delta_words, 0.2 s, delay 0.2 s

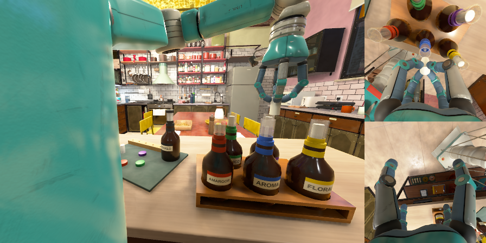R 350 -10 -229, 0 100 0, -51 0 86, 126, tips 0 -73 123, 72 0 123, 0 72 123, -72 0 123. L 227 5 298, 0 100 0, 52 0 85, 13, tips 0 12 120, 13 0 120, 0 -14 120, -13 0 120. Base. Head 59 12. Camera 294, 0 20 98, 100 0 0

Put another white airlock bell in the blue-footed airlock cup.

R right 0t500500500i500500500m500500500r500500500 L left 3 down 21 away 13 tipaway 1 tipleft 1 close 13t500475480i467498472m499536464r533498473 B500500500
